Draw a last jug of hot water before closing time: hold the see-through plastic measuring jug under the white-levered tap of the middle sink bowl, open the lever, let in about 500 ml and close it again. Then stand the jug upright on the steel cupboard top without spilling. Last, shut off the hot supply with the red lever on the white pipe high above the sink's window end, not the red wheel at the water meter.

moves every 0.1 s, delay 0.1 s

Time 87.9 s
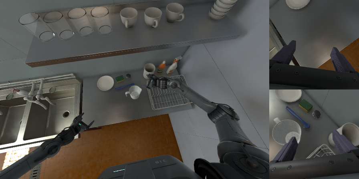C569 R528686342450572547539470587094e618622258 L407697261511582556577529444094e366584181 E490569

hold
B502504496
B506514484
B511527469
B517539455
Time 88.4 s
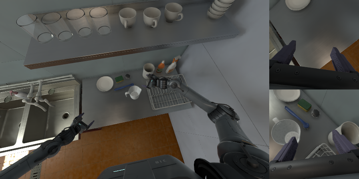C569 R528686342450572547539470587094e619622259 L408697260511582556578529444094e368584178 E490569

B521548445
B524553440
B524554439
B523551442
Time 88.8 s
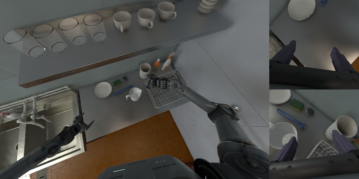C569 R528686342449572547539470587094e618622258 L407697261510582556577529444094e366584181 E490569

B520543449
B515533461
B509522475
B504509490
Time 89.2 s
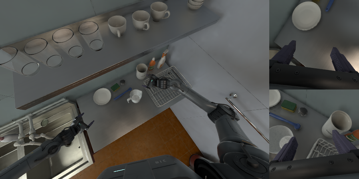C569 R528686342449572547539470587094e618622258 L407697261510582556577529444094e367584181 E490569

hold
hold
hold
hold
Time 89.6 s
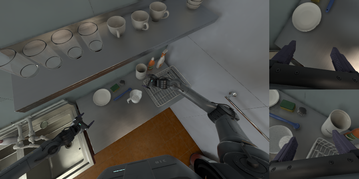C569 R528686342450572547539470587094e618622258 L407697261511582556577529444094e366584181 E490569

hold
R503496496499504501460 L507502504500501499466
R506493491498509502460 L515504508499502498500
R509490487497512503460 L525506513499504497500
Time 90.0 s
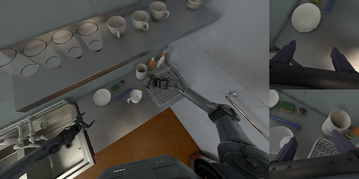C569 R529685340452572549545472585093e620622256 L410698262513582556577527442094e367587181 E490569

R510487485496515504500 L533508517499506496500
R511486484496516504467 L539510520498506495500
R510487483497516504500 L542511522498506494500
R510487483497516504500 L544511524498507494500
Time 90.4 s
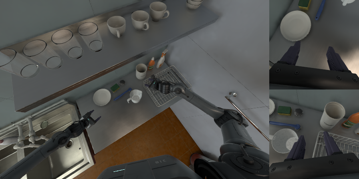C569 R534679333459572556565480573045e625621250 L427702271524582552573520435060e372602183 E490569

R510487483498516505500 L544512523498507494500
R511486484498516505500 L545511523499507494500
R511487483498516505500 L545511522498507494500
R510486484499516505500 L544511523498507494500
